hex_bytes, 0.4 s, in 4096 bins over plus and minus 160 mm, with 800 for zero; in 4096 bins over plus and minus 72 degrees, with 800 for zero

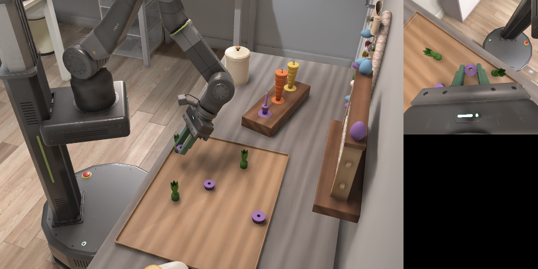R -72 844 948, -53 82 -20, -36 0 93, 27. Base. Camera 934, -1 64 77, 100 1 0

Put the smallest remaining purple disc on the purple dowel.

56B92C48F99E8035ACD74800800800
